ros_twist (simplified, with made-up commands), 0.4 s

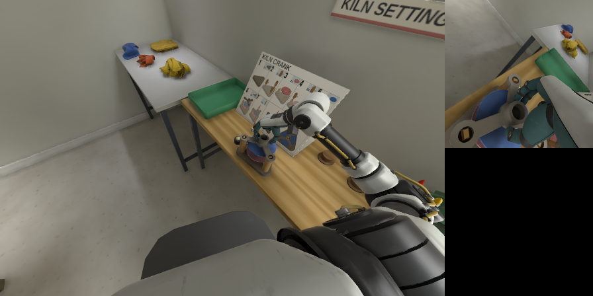R 413 -309 141, -1 1 -100, 77 63 0, 47, tips 15 16 124, 24 78 125, 6 78 125, -10 41 61, -22 40 55. Base. Camera 63 -26 615, 59 -16 -79, -27 -96 0

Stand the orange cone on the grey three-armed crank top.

twist: {linear: {x: 0.002, y: -0.002, z: 0.110}, angular: {x: 0.00, y: 0.00, z: 0.00}}
gripper: {position: 0.035}
thumb: {thumb_x: 0.002, thumb_y: 0.028, thumb_z: -0.002}
index: {index_x: -0.002, index_y: -0.014, index_z: -0.002}
middle: {middle_x: -0.001, middle_y: -0.011, middle_z: -0.002}
ring: {ring_x: 0.000, ring_y: -0.001, ring_z: 0.009}
little: {little_x: 0.000, little_y: 0.000, little_z: 0.009}
cmd_vel: {linear: {x: 0.000, y: 0.000}, angular: {z: 0.000}}
